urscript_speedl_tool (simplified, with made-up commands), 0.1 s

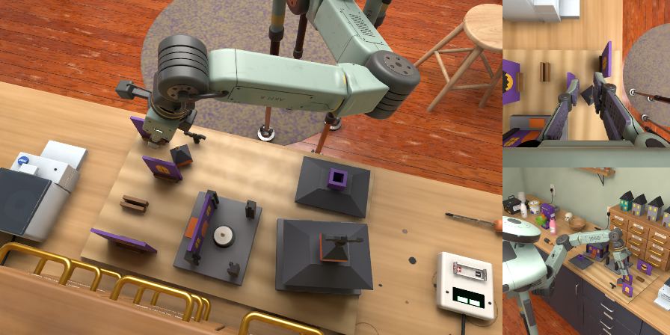R -194 576 329, -40 91 10, 26 0 97, 24. Base. Camera 713, -1 91 41, 100 1 0

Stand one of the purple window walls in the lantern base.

speedl(in_tool([0.136, 0.122, 0.069, 0.00, 0.00, 0.00]), a=5)
rq_move(205)
set_base([0.000, 0.000, 0.00])
